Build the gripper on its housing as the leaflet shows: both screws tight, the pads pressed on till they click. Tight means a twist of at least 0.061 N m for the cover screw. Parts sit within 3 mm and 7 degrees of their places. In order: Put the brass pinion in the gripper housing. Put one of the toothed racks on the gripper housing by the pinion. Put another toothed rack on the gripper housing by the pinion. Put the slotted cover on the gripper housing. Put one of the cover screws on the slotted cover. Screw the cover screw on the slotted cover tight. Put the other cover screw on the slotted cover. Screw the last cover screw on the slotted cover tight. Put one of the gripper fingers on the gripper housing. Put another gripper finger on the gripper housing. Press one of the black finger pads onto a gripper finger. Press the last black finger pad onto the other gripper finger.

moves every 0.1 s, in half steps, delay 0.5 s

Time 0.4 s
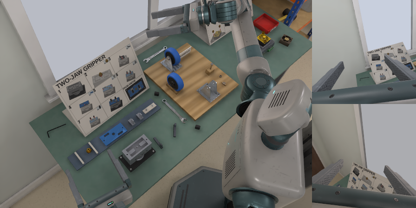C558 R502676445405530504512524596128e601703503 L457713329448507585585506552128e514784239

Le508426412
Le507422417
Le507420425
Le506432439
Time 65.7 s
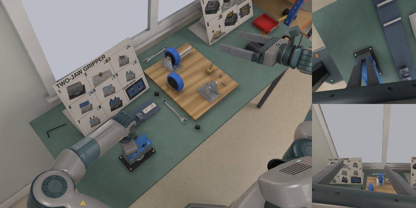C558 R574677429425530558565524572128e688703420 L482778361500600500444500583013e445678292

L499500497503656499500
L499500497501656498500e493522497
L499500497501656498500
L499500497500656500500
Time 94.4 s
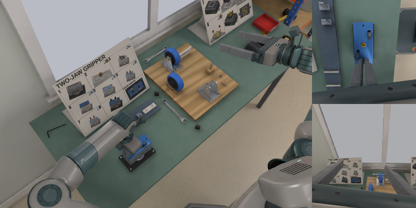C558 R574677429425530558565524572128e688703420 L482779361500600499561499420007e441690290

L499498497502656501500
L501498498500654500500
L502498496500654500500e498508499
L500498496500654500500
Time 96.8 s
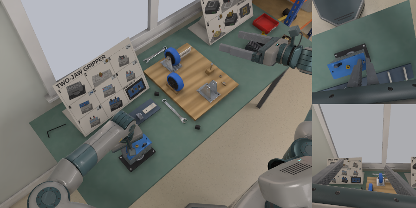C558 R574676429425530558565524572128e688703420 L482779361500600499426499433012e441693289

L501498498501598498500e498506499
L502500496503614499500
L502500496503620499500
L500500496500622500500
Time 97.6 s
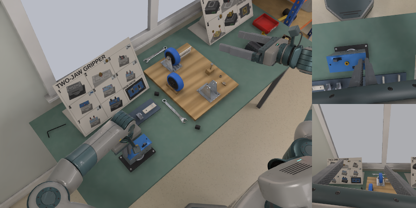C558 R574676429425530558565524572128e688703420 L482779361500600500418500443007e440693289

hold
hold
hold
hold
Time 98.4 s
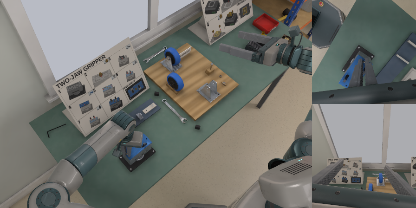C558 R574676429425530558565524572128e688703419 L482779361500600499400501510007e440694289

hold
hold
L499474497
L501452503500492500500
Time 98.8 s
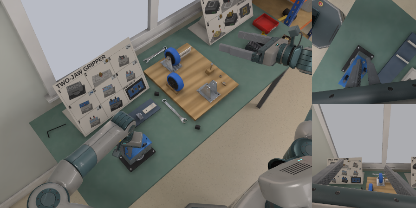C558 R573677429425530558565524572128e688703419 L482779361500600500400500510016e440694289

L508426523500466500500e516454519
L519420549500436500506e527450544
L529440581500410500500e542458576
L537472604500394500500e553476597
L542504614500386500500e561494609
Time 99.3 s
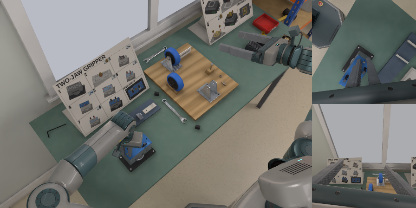C558 R574676429425530558565524572128e688703419 L482776361500600500400500509016e440693289

L542526614500384500500e565510611
L539538611500382500500e565522605
L538544607502382501500e567524599
L537548604502382501500
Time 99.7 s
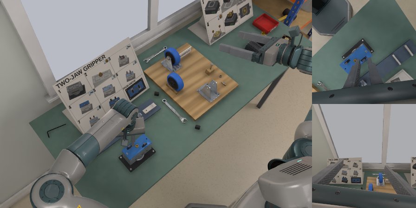C558 R574676429425530558565524572128e688703419 L486767371500600500404500470022e445686297

L538550602502382501500
L536552601502382501500
L535554603502382501500
L536556606502382501500
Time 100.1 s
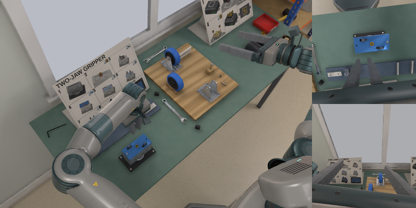C558 R574677429425530558565524572128e688703420 L492771389500600499440499420022e455688314

L538556608503382503500
L539558609503386503500
L538556607503392503500
L535550594504410502500
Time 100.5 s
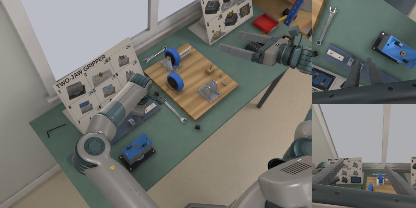C558 R574676429425530558565524572128e688703420 L497779405501600499498499400022e467693328

L527540576504430502500
L517526548504456502500
hold
L501504507
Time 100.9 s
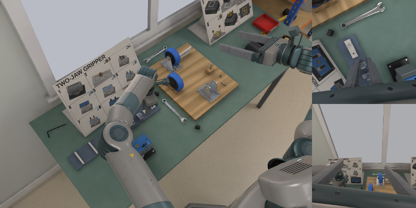C558 R574677429425530558565524572128e687703420 L503788422500600499555499417022e483702341

hold
hold
L501498498500500500500
hold
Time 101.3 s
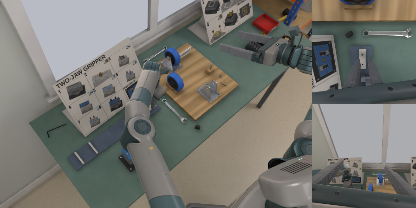C558 R574677429425530558565524572128e687703420 L507793432500600499578499438022e497709348

hold
L500498496
hold
hold
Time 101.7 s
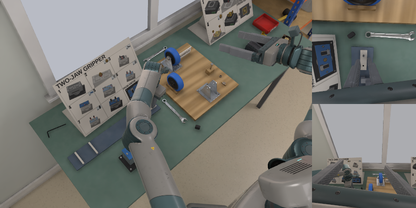C558 R574676429425530558565524572128e687703420 L507794432500600500579500438022e497709349

L504510502
L510520508
L513530512
L513532512
L508524506
hold
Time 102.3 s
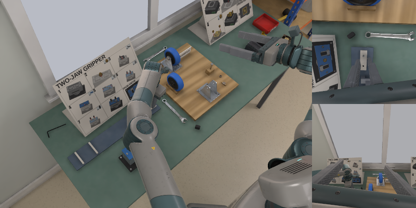C558 R574676429425530558565524572128e687703420 L507794432500600500579500438022e498709349

hold
L502500496
L502498496502500501478
L502498496
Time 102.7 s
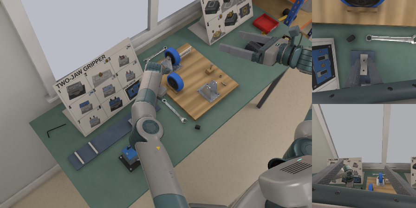C558 R574677429425530558565524572128e687703420 L509799435500600499579499438022e503714351

hold
L500498496500500500500
hold
hold
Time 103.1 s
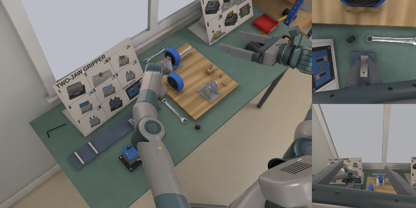C558 R574676429425530558565524572128e687703420 L509800435500600500579500438022e504715351

hold
hold
hold
hold
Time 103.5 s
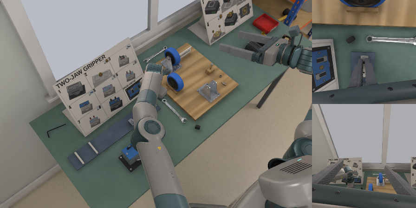C558 R574676429425530558565524572128e687703420 L509800435500600500579500438008e504715351

L500496494
hold
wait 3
L499476493500490500500
L499454487500476500500
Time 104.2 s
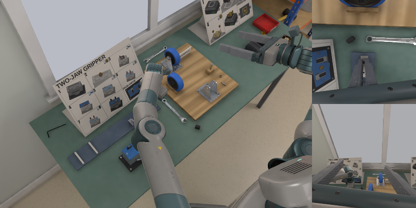C558 R574677429425530558565524572128e687703420 L509800435500600500579500438007e504715351

L497432471500448500500
L495424450501420498500e426420470
L492428430501400498500e410412456
L489436416501388498500
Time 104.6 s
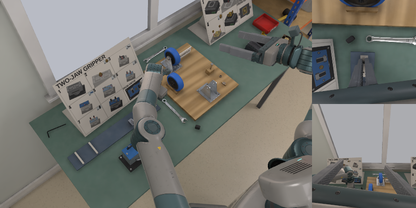C558 R574677429425530558565524572128e687703420 L509799435500600500579500439007e503714351

L491446407499380497500
L489454405499376497500
L490460403497374497500
L490466403496372498500
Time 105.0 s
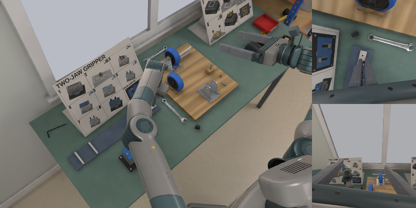C558 R574677429424530558565524572128e687703420 L508789430499600501595501469007e493703347

L488468402496372498500e455424447
L489472400498372499500
L490472399498372499500
L489474396498372499500
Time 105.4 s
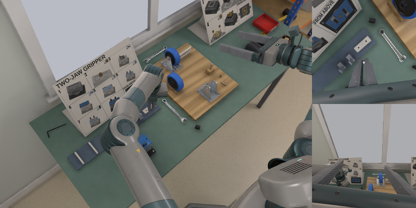C558 R574676429424530558565524572128e688703420 L507782416500600501595500532007e480690338

L488474391498376499500
L488478391498380499500
L489486400498400499500
L492496414499424497500
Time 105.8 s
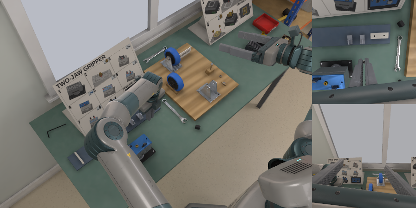C558 R574677429424530558565524572128e688703420 L505778402500600501554500584007e473678329

L495502439499452497500
hold
hold
hold
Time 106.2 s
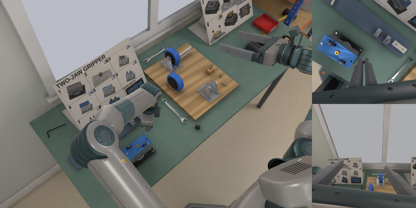C558 R574676429424530558565524572128e688703420 L503774386500600500494500600007e469665320

L500498496
hold
hold
L499500497
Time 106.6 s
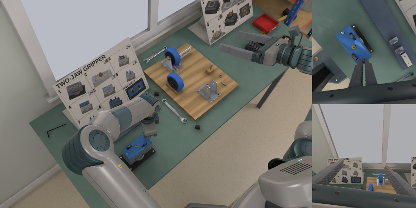C558 R574676429425530558565524572128e688703420 L503775379501600500474500596007e467662316

L501504498
L501508498
L501510498
L499512497
L499514497
L499512497
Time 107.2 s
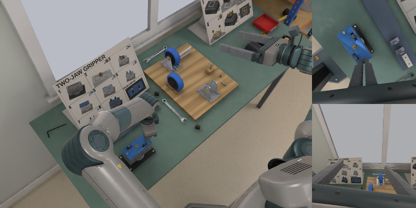C558 R574676429425530558565524572128e688703420 L502775378501600500473500596007e467662315

hold
L499504497
hold
hold
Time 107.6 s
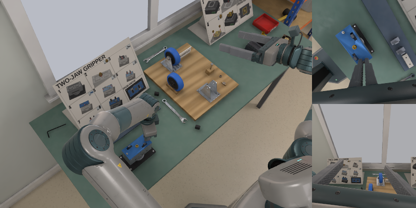C558 R574676429425530558565524572128e688703420 L503777379501600500474500596007e467663316

hold
hold
hold
hold
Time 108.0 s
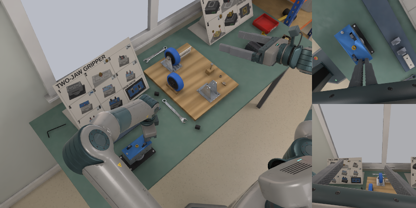C558 R574677429425530558565524572128e688703420 L502778379501600500474500596008e467664317

hold
hold
L500498496499546502500
L500498496499592502500
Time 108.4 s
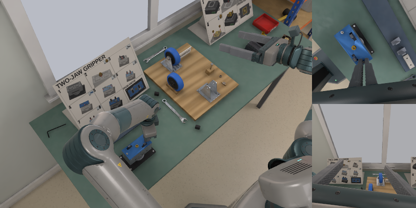C558 R574677429425530558565524572128e688703420 L502778379501600500474500596007e467664317

L500498496502632501500
L502498496500648500500
L502498496501652498500e473544493
L502498496500654500500
L502498496501656498500
L500498496501656498500
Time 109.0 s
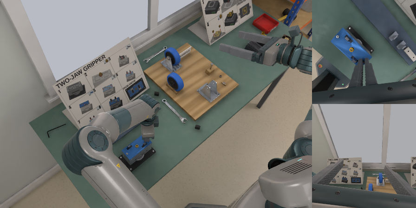C558 R574677429425530558565524572128e688703420 L502778379500600500508500600007e465667316

L500498496501656498500e481536494
L500498496501656498500
L500498496500656500500
L500498496500656500500
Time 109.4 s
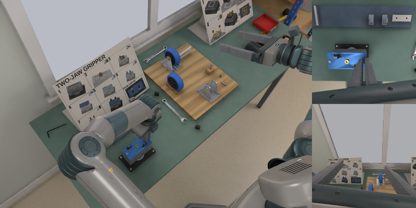C558 R574676429425530558565524572128e688703420 L502778379500600500578500563007e461673315

L500498496500656500500e488530497
L500498496501656498500
L500498496501656498500
L500498496500654500500e492526499
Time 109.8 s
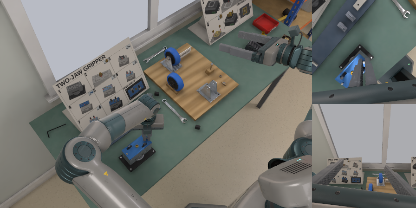C558 R574676429425530558565524572128e688702420 L502778379500600500599500485007e458678314

L500498496500654500500
L500498496500656500500
L500498496500656500500e496522500
L500498496500656500500
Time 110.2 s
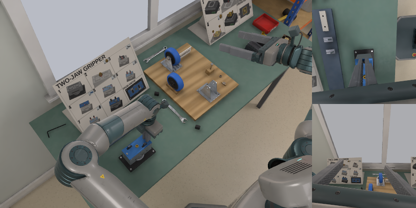C558 R574677429425530558565524572128e688702420 L502778379500600500556500417007e456682313

L500498496500656500500
L500498496500656500500e496520500
L500498496500656500500
L500498496500656500500
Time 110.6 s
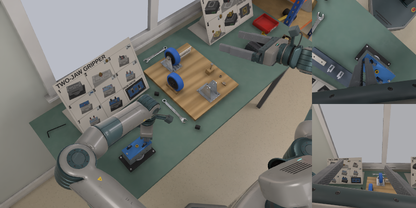C558 R574677429425530558565524572128e688703420 L502778379500600500478500402007e455686313

L500498496500656500500e497518501
L500498496500648500500
L500496496500610500500
hold
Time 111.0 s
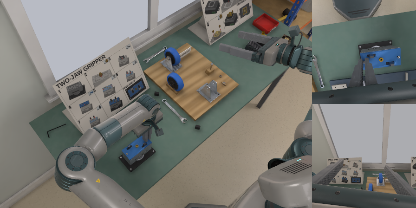C558 R574676429425530558565524572128e688703420 L502778379500600500413500450007e454689312

L500496496500528500500
hold
hold
hold
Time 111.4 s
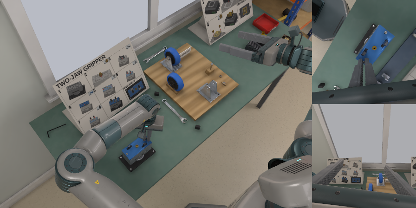C558 R574677429425530558565524572128e688703420 L502778379500600500403500525007e453691312

L499498497500500500500
hold
hold
hold
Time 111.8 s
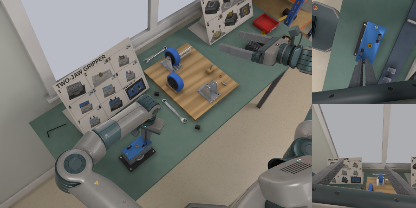C558 R574677429425530558565524572128e688703420 L502778379500600500407500537007e453692312

L499498497500500500500
R499496497
hold
hold
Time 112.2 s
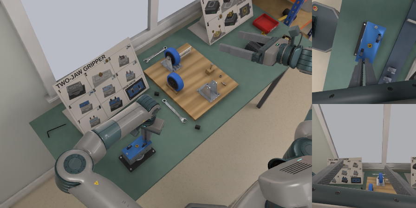C558 R574676429425530558565524572128e688703420 L502778379500600500407500537007e453692312

L499498497500492500514
L500498496500456500506
R500498496 L502498496500414500500
L502496496499378502500
L502496496499360502500e505488504
L501498498498352499500e507482505
L501498498500350500500
L501498498500348500500
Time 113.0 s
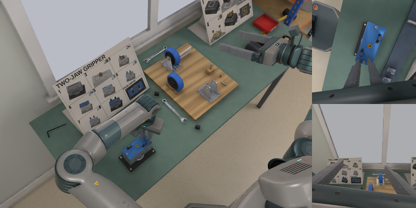C558 R573676429425530558565524572128e688703420 L502778379500600500404500528013e453692312

L501498498500348500500
L502498496500346500500e506484502
L500498496500346500500
L499498497500348500500
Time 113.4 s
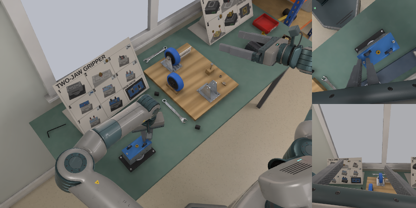C558 R574676429425530558565524572128e688703420 L502778378500600500410500457013e454689312

L499498497500348500500e507480503
L501498498500348500500
L499498497500346500500
L501498498500346500500e509476504
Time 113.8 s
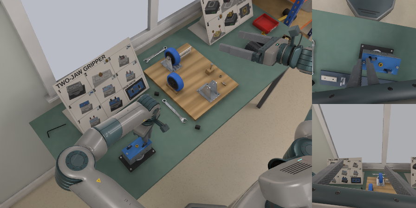C558 R574676429425530558565524572128e688703420 L503778379500600500468500405013e454687313

L499498497500348500500
L499498497500348500500
L501498498500348500500
L501498498500348500500e515470506
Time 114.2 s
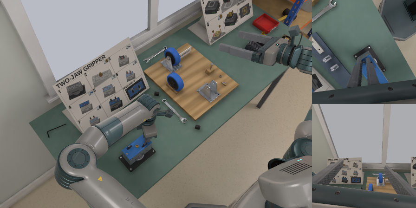C558 R574676429425530558565524572128e688703420 L503778378500600499546499411013e456684313

L501498498500348500500
L500498496500348500500
L499496497500346500500
L500498496500346500500
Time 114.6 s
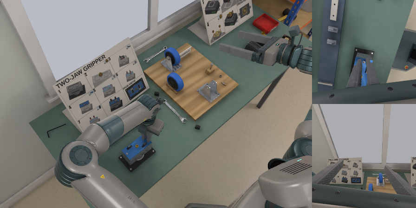C558 R574676429425530558565524572128e688703420 L502778379500600500596500472013e457680313

L501498498500346500500e523468512
L499498497499348502500
L501498498500348500500
L499498497500348500500
